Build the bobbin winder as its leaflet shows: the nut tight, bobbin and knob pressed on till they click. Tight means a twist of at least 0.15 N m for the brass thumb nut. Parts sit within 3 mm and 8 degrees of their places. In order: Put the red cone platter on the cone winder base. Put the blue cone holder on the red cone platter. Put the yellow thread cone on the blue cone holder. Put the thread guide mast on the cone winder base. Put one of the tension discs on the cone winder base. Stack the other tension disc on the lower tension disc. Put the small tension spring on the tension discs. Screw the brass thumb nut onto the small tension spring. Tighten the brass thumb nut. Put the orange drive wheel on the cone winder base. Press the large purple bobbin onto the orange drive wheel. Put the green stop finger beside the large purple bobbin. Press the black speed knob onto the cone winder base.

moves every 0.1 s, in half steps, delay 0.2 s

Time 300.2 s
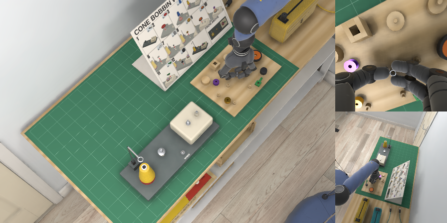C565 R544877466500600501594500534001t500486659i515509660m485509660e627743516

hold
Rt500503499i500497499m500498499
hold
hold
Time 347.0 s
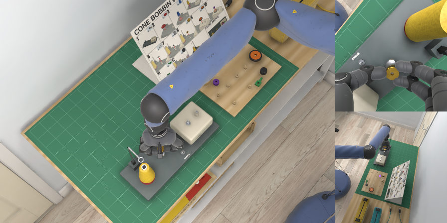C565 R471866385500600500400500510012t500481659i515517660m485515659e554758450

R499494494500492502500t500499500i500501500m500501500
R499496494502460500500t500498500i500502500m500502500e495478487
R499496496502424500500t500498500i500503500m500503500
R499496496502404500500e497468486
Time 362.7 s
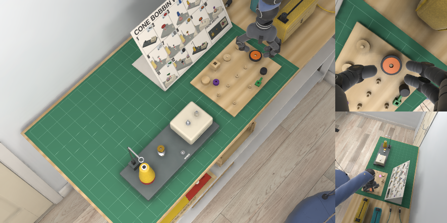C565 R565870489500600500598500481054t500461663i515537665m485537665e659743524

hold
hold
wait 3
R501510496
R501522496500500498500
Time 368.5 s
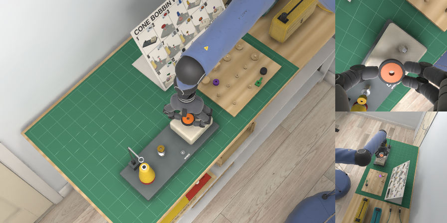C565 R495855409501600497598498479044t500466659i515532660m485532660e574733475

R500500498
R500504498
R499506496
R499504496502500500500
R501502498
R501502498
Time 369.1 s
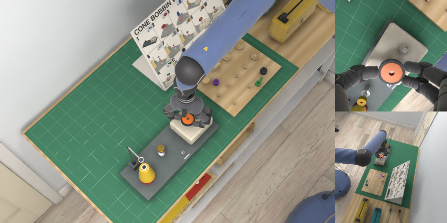C565 R494856409501600497598498479044t500466659i515532660m485532660e573733475

R501502498
R501504496
R501506496
R501508498
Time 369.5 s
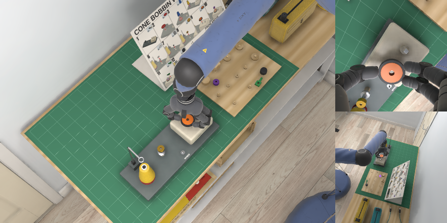C565 R494857409502600498598498479044t500466659i515532660m485532660e573734474

R501508498
R501508498
R501506498
R501506498
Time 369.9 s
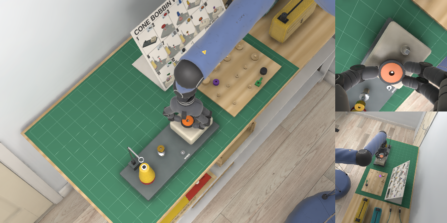C565 R494860409502600498598498479044t500466659i515532660m485532660e572735474

R501508498
R501510498
R501498498
hold
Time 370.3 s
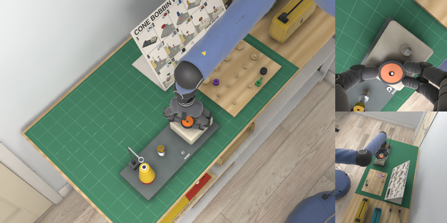C565 R494861409502600498598498479044t500466659i515532659m485531659e572736474

hold
hold
hold
hold
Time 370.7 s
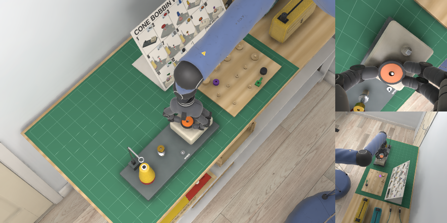C565 R494861409502600498598498479044t500465659i515532659m485531659e572736474

hold
R502502500495500503500
R504506499489500507500
R504508501491500506500
R504512501
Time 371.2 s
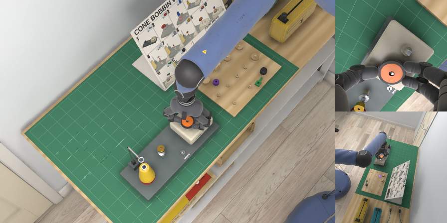C565 R494861409500600496598499479044t500465659i515532659m485531659e573737475

R501512498
R501512498
R502510500
R501498498
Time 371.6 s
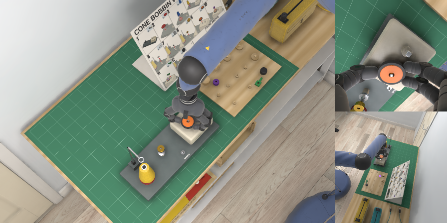C565 R495863409498600493598500479043t500466659i515532659m485531659e575739478

hold
hold
R502498500
hold
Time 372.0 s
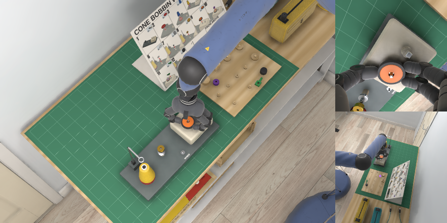C565 R495863409498600493598500479043t500465659i515531658m485531659e575739479

hold
Ri500497500m500498500
R500496500t500502500i500499500m500499500
Rt500499500i500501500m500500499
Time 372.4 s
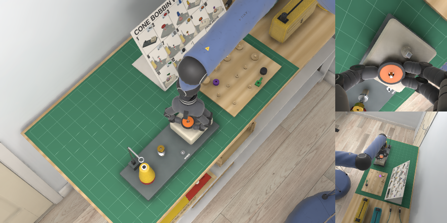C565 R495863409498600493598500479043t500465659i515531658m485531659e575739479

R501496498t500498500i500501501m500502500
R501496498t500497501i500503503m500503501
Rm500503502
Rt500498501i500502503
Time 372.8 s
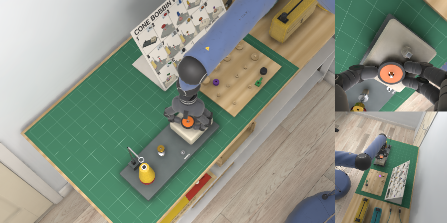C565 R495863409498600493598500479047t500464659i515533659m485532659e575739479

Ri500502503
R501496498i500503503
R501480498
R504462501500500502500t500506498i500503500m500496499
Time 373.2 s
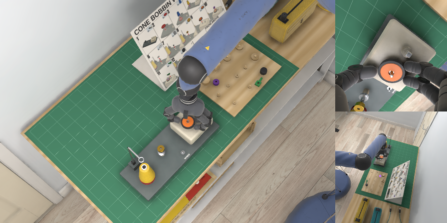C565 R494862409498600493598500479050t500462660i515533661m485534661e575739479

R518446520504494516500t500507498i500501500
R537442538510484531500
R549452554519478543500m500495500
R552470559525474549500t500502500m500499500e595480573
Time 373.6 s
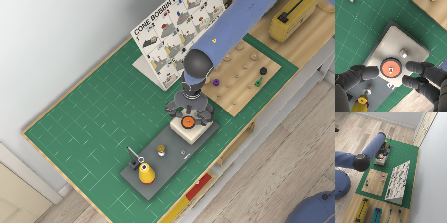C565 R496855413491599495598508482044t500467659i515536662m485531660e580735482

R556484566533468547500t500503500i500498499m500499500
R558492574539462540500t500503500i500497497m500497500
R559508584538458519500t500501500i500495499m500499500
R558520590534454497500t500501500i500499500m500498500e586514552
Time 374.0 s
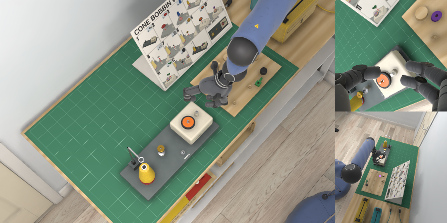C565 R507849427458590509590542509040t500470658i515535662m485529660e600730498

R549532589524454471500t500501500i500499499e560504532
R537540579512458451500t500498500i500498499m500499500e526500514
R525546566500464444500t500500499i500496498m500498499e496504499
R518548555492472446500t500502500i500496500m500499500e474506488
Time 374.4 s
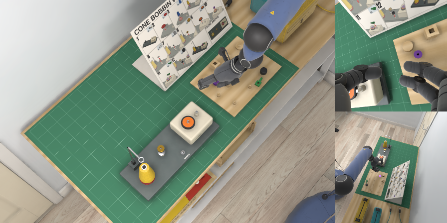C565 R518854446461591513583529547036t500471658i515532661m485527660e616731508

R513550544488478453500t500500501i500499500
R510550531489482464500t500502500i500499500m500498500
R508542516495488479500t500501500i500497500m500500501
R503528505498494490500i500498500m500499500
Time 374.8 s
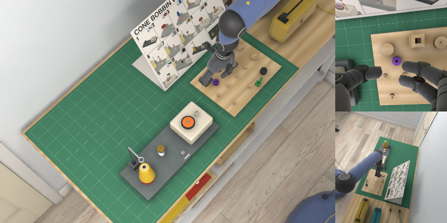C565 R523866458494600502577504563034t500471659i515529660m485526660e613733507

R501514498i500498500m500501500
hold
hold
hold
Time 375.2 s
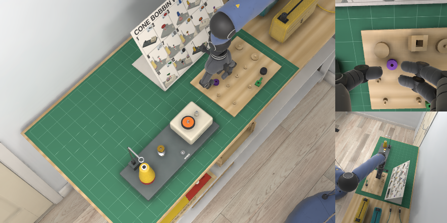C565 R524872459501600499575500567031t500472658i515527660m485525660e609736505

hold
R500506500
R500516500502500501500
R500524500
R501526498t500504500i500496500m500496500
R501522498i500495500m500495500
